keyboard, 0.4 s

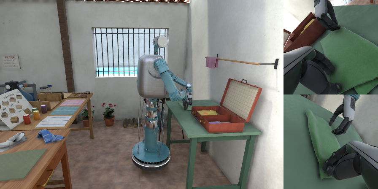R 486 662 1747, 0 100 0, 70 0 71, 0, tips 16 48 123, 25 51 125, 6 47 124. L 577 664 1930, -1 100 0, -9 0 100, 34, tips 15 -22 124, 21 -71 125, 4 -71 126. Base. Camera 682, 0 27 96, 100 0 0

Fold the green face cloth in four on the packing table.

L> d1 s4 x16 thumb 0 -3 0 index 0 4 0 middle 0 6 0
